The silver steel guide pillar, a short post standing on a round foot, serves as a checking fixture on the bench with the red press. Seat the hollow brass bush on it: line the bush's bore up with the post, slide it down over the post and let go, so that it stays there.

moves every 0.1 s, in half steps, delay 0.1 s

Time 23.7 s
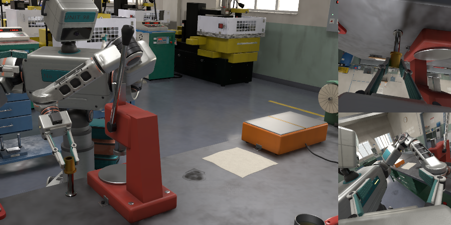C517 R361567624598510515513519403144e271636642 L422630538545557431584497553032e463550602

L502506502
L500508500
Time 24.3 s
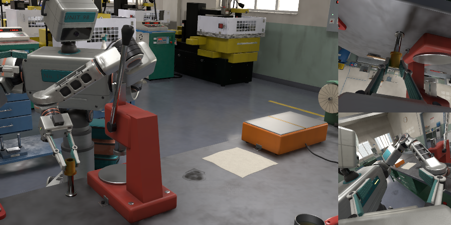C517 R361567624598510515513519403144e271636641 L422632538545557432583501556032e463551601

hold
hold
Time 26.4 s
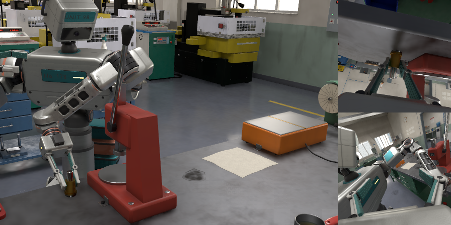C517 R361567624598510515513519403144e271636642 L422649538545557432583500555032e459562597

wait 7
L500500500500500500516
hold
hold
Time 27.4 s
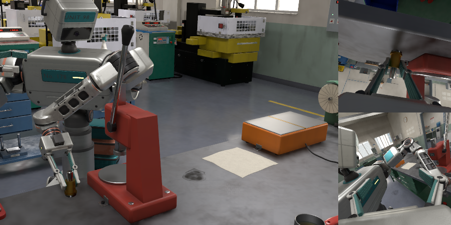C517 R361567624598510515513519403144e271636642 L422649538545557432583500555032e459562597

hold
hold
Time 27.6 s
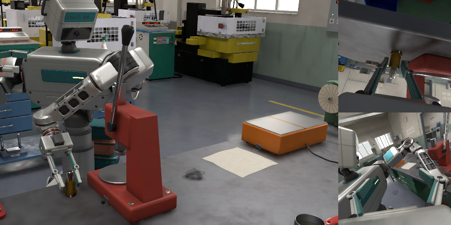C517 R361567624598510515513519403144e271636642 L422649538545557432583500555048e459562597

hold
L498498502500500500505
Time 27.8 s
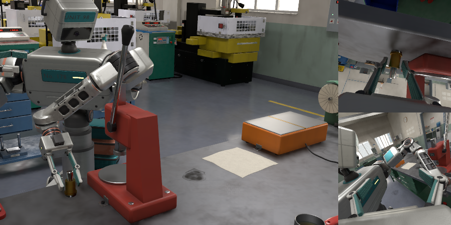C517 R361567624598510515513519403144e271636642 L422649538545557432583500555048e459562597

L491490511
L484478524500500500506
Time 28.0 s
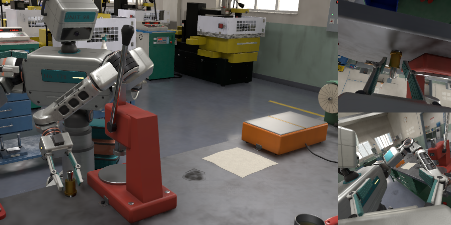C517 R361567624598510515513519403144e271636642 L422649538545557432583500555053e459562597

L476462537
L471446545500500500506
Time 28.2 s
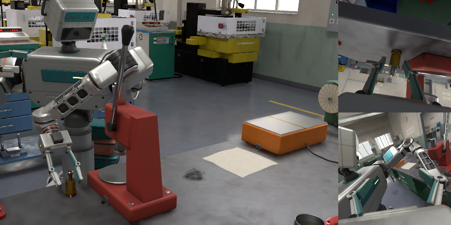C517 R361567624598510515513519403144e271636642 L420647541545557432583500555059e458561597

L465426552
L466418554502500500505
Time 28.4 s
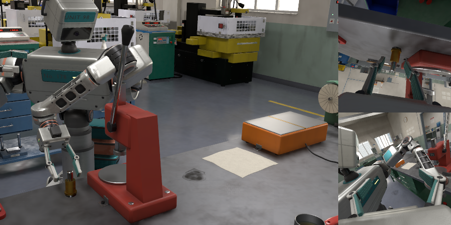C517 R361567624598510515513519403144e271636642 L418642544545557432583500555065e457558598

L467418550
L474428541500500500506
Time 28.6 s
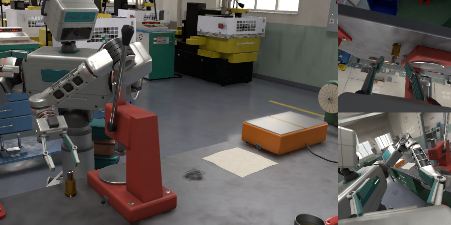C517 R361567624598509515513519403144e271636642 L414633550545557432583500555070e455550602

L481442530
L486458520e498476514
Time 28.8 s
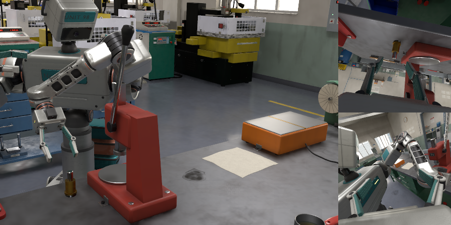C517 R361567624598509515513519403144e271636642 L412629552545557432583500555076e454547603

L491474511
hold
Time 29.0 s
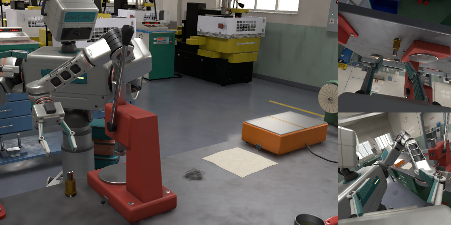C517 R361567624598510515513519403144e271636642 L411626554545557431584500555076e454545605

hold
hold
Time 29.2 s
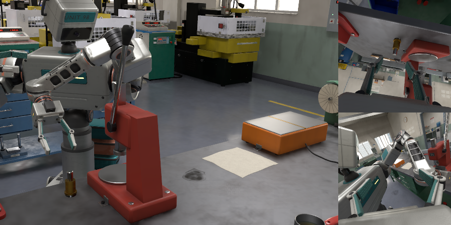C517 R361567624598510515513519403144e271636641 L411625554545557432583500555076e454544605

hold
hold
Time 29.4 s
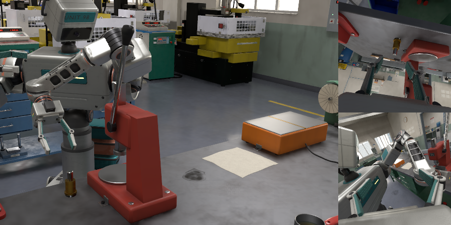C517 R361567624598510515513519403144e271636641 L411625555545557432583500555076e454544605

hold
hold
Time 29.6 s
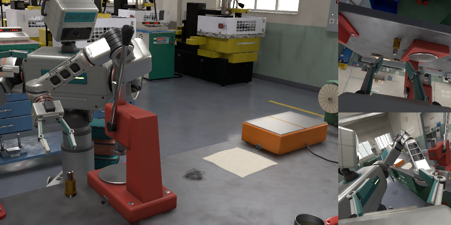C517 R361567624598510515513519403144e271636641 L411625554545557432583500555076e454544605

hold
hold
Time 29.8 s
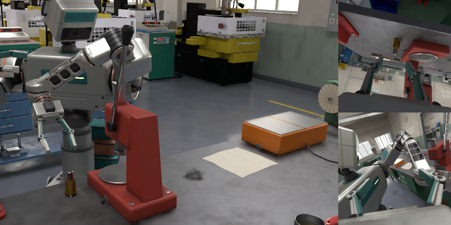C517 R361567624598510515513519403144e271636641 L411625554545557432583500555076e454544605

done
